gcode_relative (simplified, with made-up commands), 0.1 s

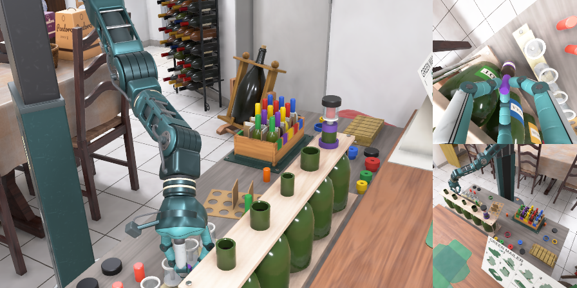R 21 -633 134, 0 -12 -99, 54 84 -10, 14, tips 0 -15 152, 15 9 152, -12 7 152. Base. Camera -242 -1294 751, 41 80 -44, 88 -47 -4

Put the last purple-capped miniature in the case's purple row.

G91 G1 X-0.9 Y0.1 Z1.2 A0.0 B0.0 C0.0 S0.0
M100 (thumb) 0.0 2.3 -1.4
M100 (index) -2.8 -1.5 -2.4
M100 (middle) 2.4 -1.2 -2.7
